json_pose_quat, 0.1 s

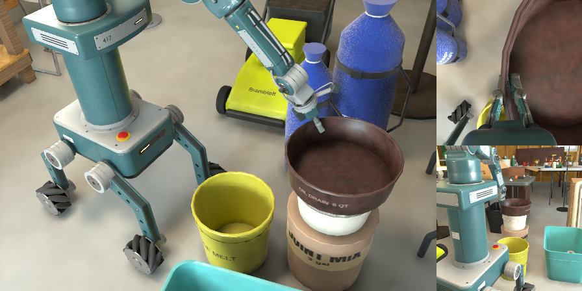R 687 223 517, 37 27 -89, 73 -67 10, 3. Base. Camera 1015 -684 1305, -46 58 -67, 82 57 -7
{"arm": {"position": [0.687, 0.223, 0.517], "rotation": [0.047, -0.884, -0.403, -0.232], "gripper": 0.003}, "base": [0.000, 0.000, 0.000]}

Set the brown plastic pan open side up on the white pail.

{"arm": {"position": [0.687, 0.222, 0.515], "rotation": [0.041, -0.884, -0.401, -0.235], "gripper": 0.000}}
